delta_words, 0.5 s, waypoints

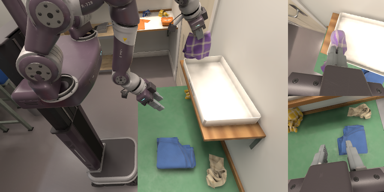R 31 532 448, 62 78 1, 2 0 -100, 44. L 217 340 660, 44 84 31, 17 27 -95, 3. Base. Camera 1653, -5 73 68, 100 7 0

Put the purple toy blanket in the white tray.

R right 0 L right 65 down 42 away 2 tipaway 0 close 3 B500500500
